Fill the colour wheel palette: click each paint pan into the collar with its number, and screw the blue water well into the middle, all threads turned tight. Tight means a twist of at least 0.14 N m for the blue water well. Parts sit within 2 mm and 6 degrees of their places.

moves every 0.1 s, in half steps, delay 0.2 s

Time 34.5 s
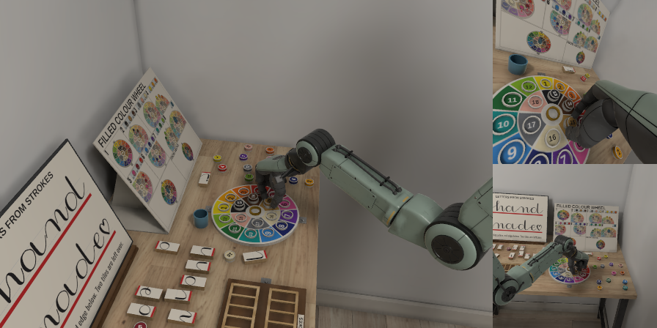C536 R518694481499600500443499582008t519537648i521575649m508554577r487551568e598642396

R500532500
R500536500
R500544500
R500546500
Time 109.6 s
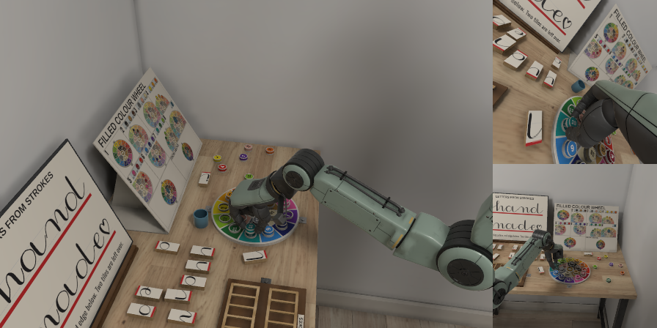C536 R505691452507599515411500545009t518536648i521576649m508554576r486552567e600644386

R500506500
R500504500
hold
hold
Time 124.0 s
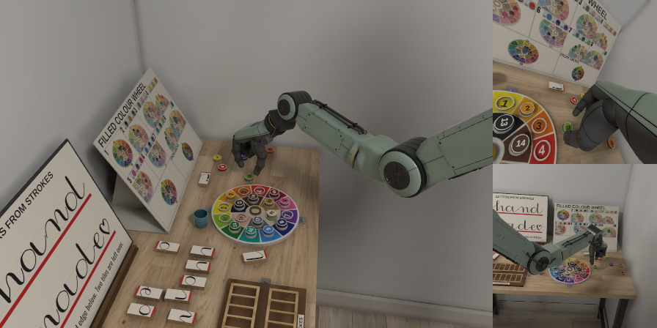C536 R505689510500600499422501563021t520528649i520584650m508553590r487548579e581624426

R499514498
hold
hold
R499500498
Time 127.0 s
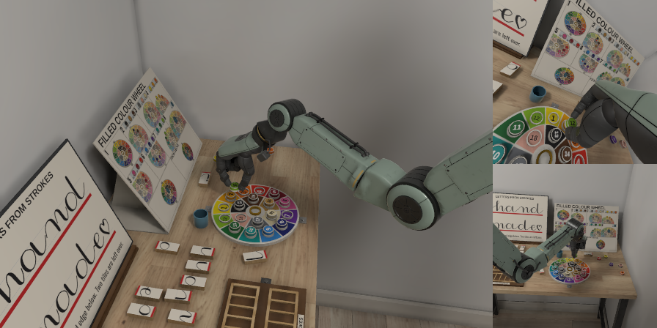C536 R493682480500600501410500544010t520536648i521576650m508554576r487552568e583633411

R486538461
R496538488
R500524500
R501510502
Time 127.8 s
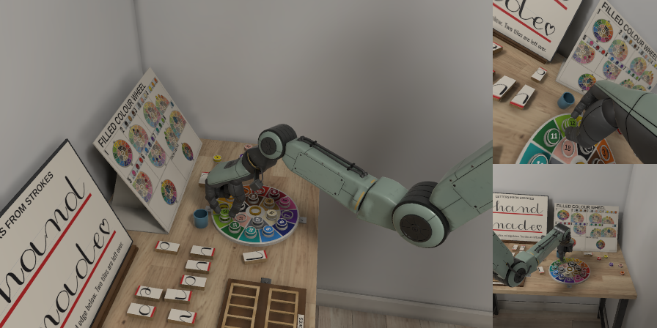C536 R488690466500600500408500539010t520536648i521576650m508554576r487552568e584636403

hold
R500504500
R500508500
R500510500
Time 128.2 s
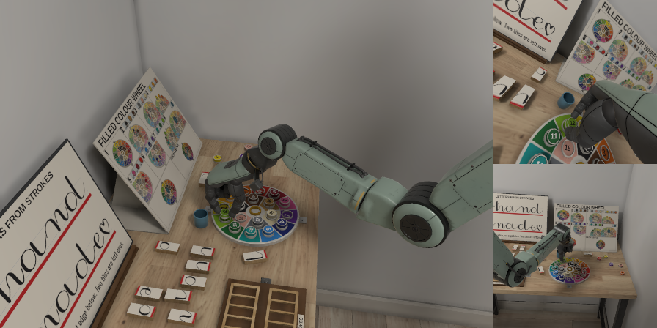C536 R488691466500600500408500539010t520536648i521576650m508554576r487552568e584636403

R500510500
R500508500
R500504500
hold
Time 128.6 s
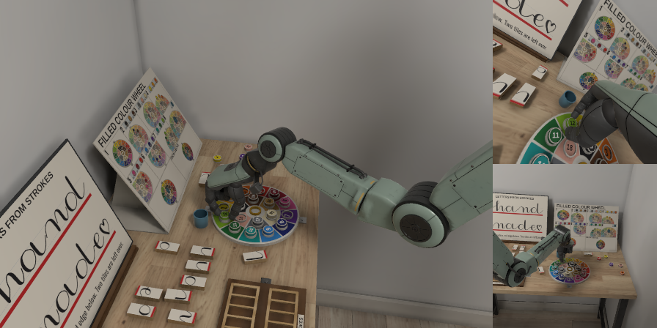C536 R488693466500600500408500539010t520536648i521576650m508554576r487552568e584636403

Rt502513497
hold
hold
R500504500t503524492i504477492m500499502r500499501
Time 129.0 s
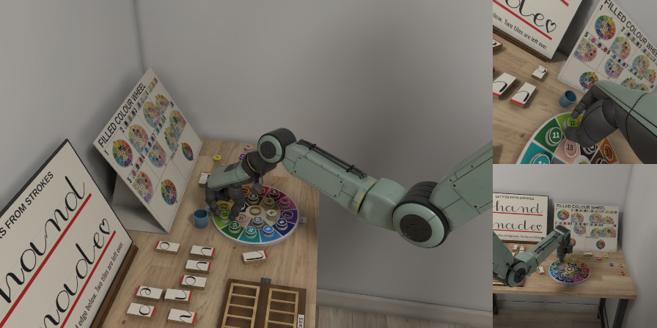C536 R488693466500600500408500539010t520536649i521576650m508554576r487552568e584636403

R500508500t505538484i507463483
R500510500t506545478i508457477m500500501
R500514500t506546478i508456476m500500499
R500518500r500501499
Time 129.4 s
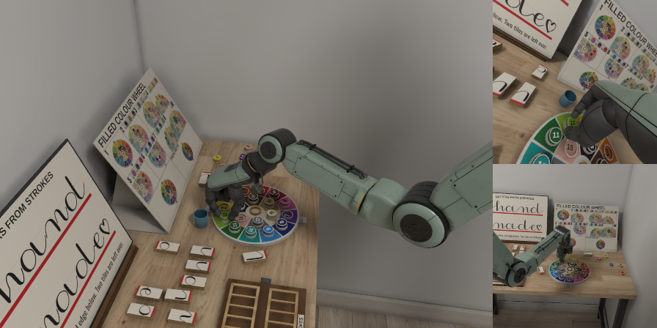C536 R488693466500600500408500539008t520537648i521575650m508553577r487551568e584636403

R500524500m500500499
R500530500
R500538500
R500544500
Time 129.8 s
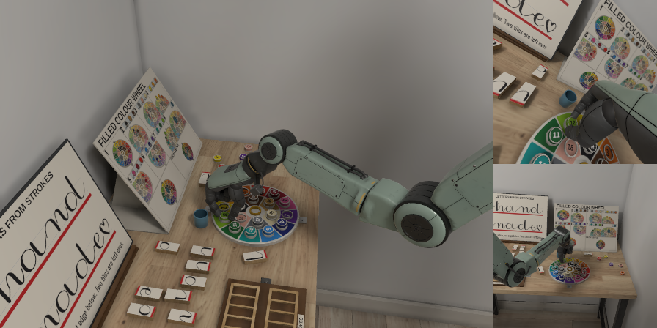C536 R488694466499600500408499539008t520537648i522574650m508554576r487552568e584636403

R500546500
R502536499
R502522499
R502506499
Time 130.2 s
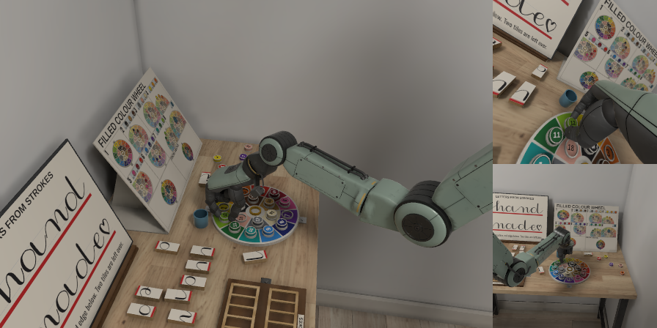C536 R488694466499600501408499539008t520536648i522573649m508554576r487552568e583636404

R502494499
R502492499
hold
hold
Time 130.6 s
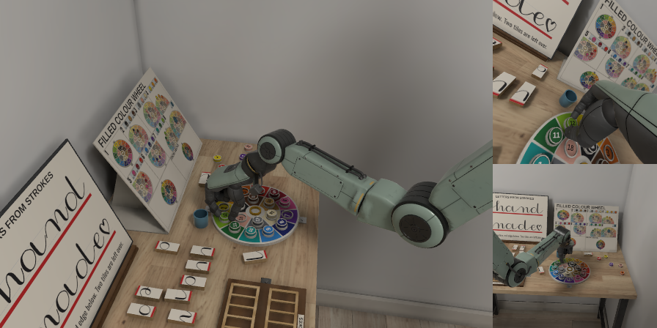C536 R488694466500600500408500539008t520536649i522573649m508554576r487552568e584636403

R502496499t502525491i503477491
R502498499t500499500i500499500
R502498499i501500500
Ri501500500
Rt501500500i500500499
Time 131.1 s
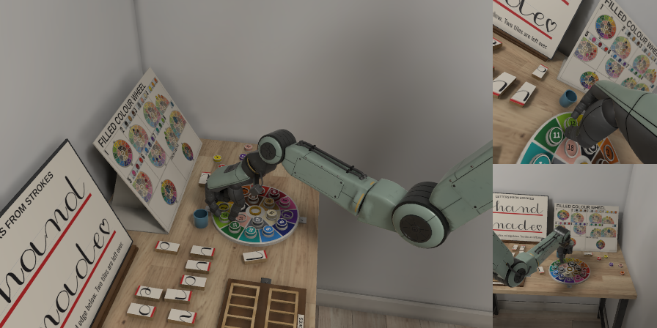C536 R488694466500600500408500539011t520535649i521575650m508554576r487552568e584636403

R500494500t500499500
R499472498500498500500t500495499i499503499m500500501r500500501
R501448494500496500500t500493499i499508500m500499506r500498505
R506432468500492500500t500495500m500500507r500497508
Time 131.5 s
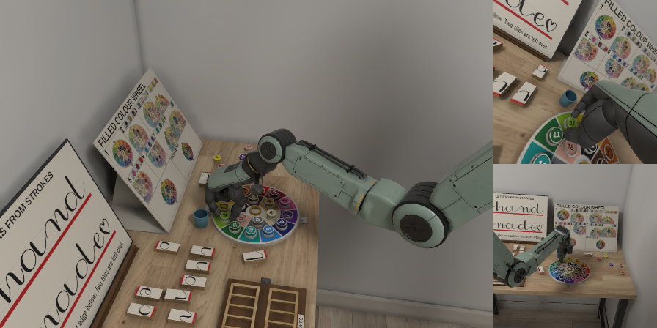C536 R488693466500600500408500539013t520534649i521577649m508554576r487552568e584636403

R511426437500490500500i499504501m500500507r500497508
R514434408500490500500m500500507r500499506
R518448387499490498500t500501500m500500503r500500504
R520458376499488498500m499500503r500500503
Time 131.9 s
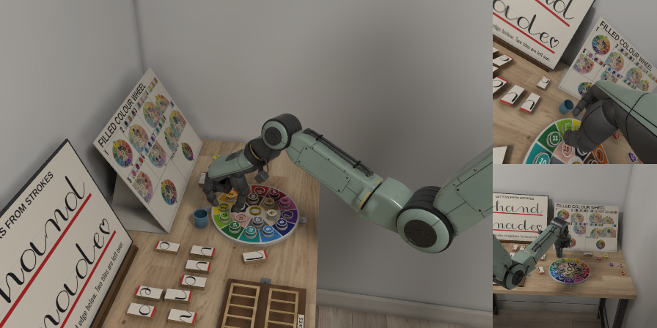C536 R490679459500600500406499534022t520528648i520585649m508553583r487549575e586638400

R520460376499486498500m499500502
R520462376497484500500
R519464374497484500500m500500502
R520468373498484497500
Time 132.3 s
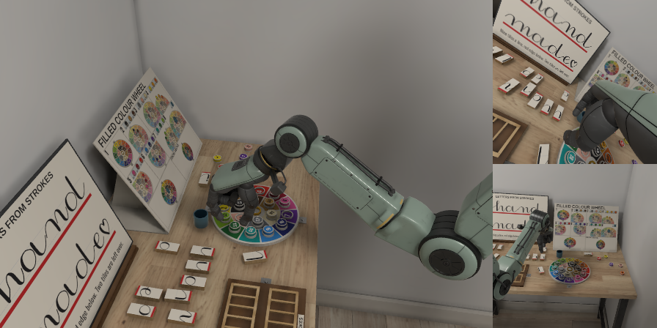C536 R494668430499600501403499525021t520528649i520584650m508553588r487549580e595643386

R520470373498484497500
R519472371497482500500
R519474374497482500500
R519478381497484500500
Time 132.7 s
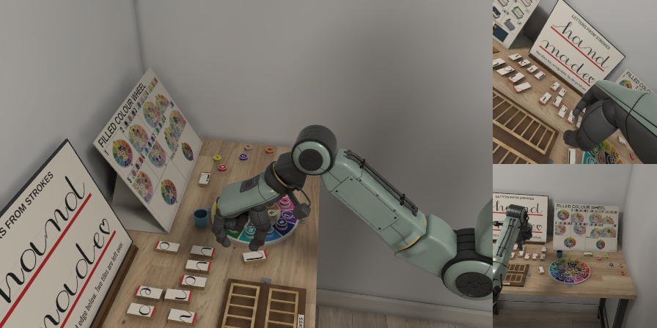C536 R499660403500600501401500513021t520528649i520584650m508552589r487549580e602645379

R517480395497488500500
R512486422497490500500
R506492448497492500500
R504496475
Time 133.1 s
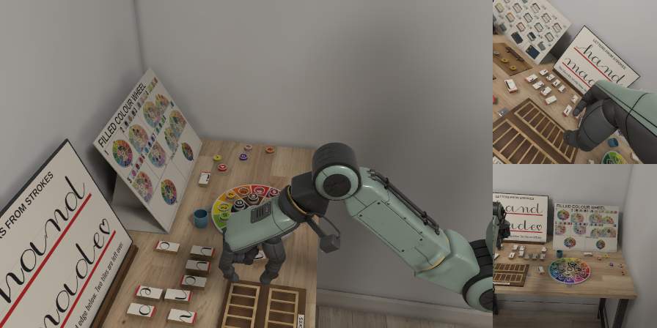C536 R503656381499600501400499504021t520528649i520584650m508552589r487549580e604646375

hold
R499500498
hold
hold
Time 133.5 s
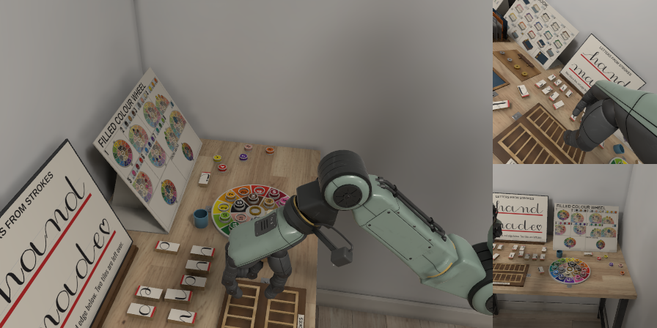C536 R504654374499600500400499500021t520528649i520584650m508552589r487549580e605646374

hold
B501500498
B503500491
B505500481
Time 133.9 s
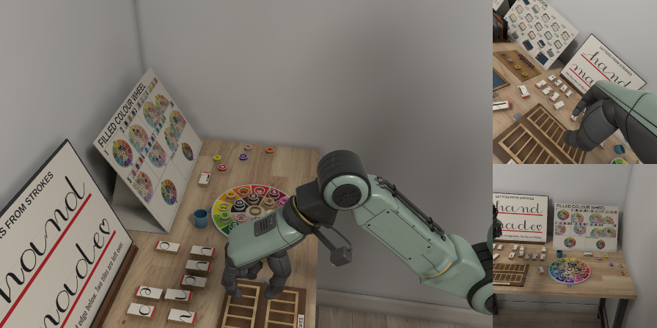C536 R504654374500600500400500500021t520528649i520584650m508552589r487549580e605646375

R500502503 B508500470
B511500461
R500500503 B514499454
B515499448
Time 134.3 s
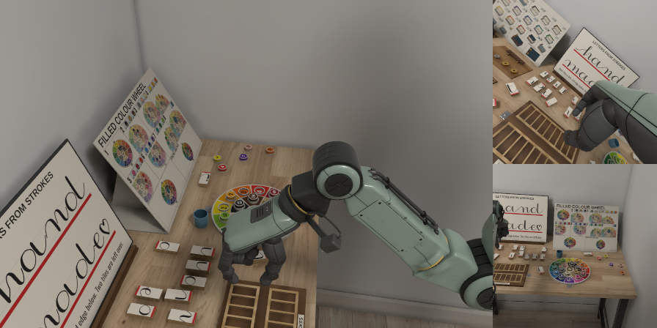C536 R502655384500600500400500507021t520528649i520584650m508552589r487549580e603646377

R499500501 B517499444
B518499440
B518499437
B518499437
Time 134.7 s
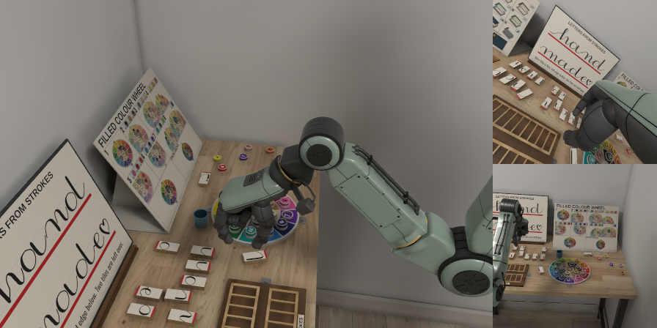C536 R499655412500600500403500525021t520528649i520584650m508552589r487549580e597646386

B518499438
B517499441
B516499446
B514499453
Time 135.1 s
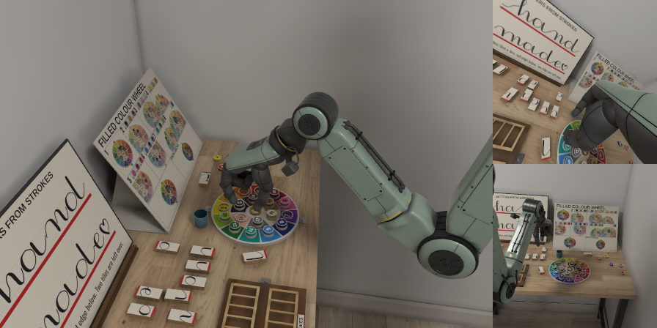C536 R502655440500600500410500543021t520528649i520584650m508552589r487549580e593646396

B512499460
B509500468
B507500477
B504500486
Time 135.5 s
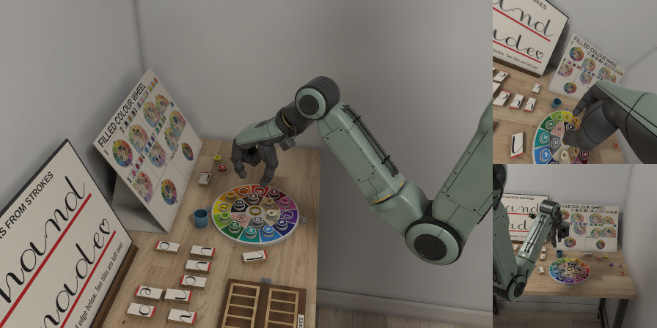C536 R506655457500600500416500554021t520528649i520584650m508552589r487549580e592646402

R499500497
hold
hold
hold
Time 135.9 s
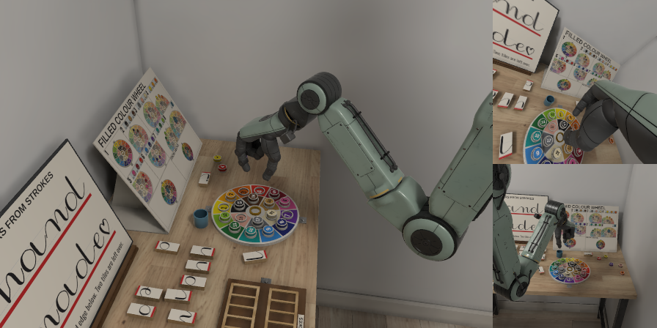C536 R507655461500600500418500557021t520528649i520584650m508552589r487549580e591646404

hold
hold
E514500
E541500
